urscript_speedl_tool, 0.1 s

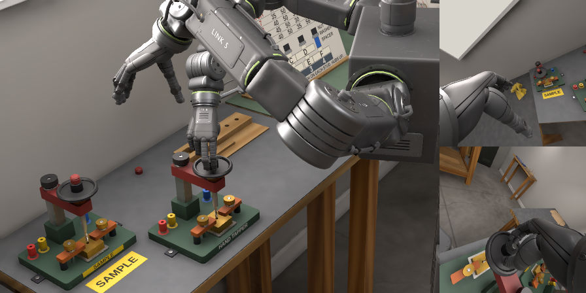R -71 813 1353, 1 100 -1, -13 -1 -99, 33, tips 12 17 105, 20 62 105, 5 62 106, -9 35 48, -18 34 44. L -152 538 1117, 0 100 0, 97 0 -26, 81, tips 13 10 103, 18 -89 104, 3 -90 105, -11 -90 102, -24 -88 86. Base. Camera 1010, -3 50 87, 100 7 0

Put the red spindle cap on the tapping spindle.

speedl(in_tool([0.000, 0.000, 0.000, 0.00, 0.00, 0.00]), a=5) # right
rq_move(146) # right
set_thumb([0.000, 0.000, 0.000]) # right
set_index([0.000, 0.000, 0.000]) # right
set_middle([0.000, 0.000, 0.000]) # right
set_ring([0.001, 0.014, -0.007]) # right
set_little([-0.001, 0.006, 0.010]) # right
speedl(in_tool([0.000, 0.000, 0.000, 0.00, 0.00, 0.00]), a=5) # left
rq_move(0) # left
set_thumb([0.000, 0.000, 0.000]) # left
set_index([0.000, 0.000, 0.000]) # left
set_middle([0.000, 0.000, 0.000]) # left
set_ring([0.000, 0.000, 0.000]) # left
set_little([0.000, 0.000, 0.000]) # left
set_base([0.000, 0.000, 0.00])
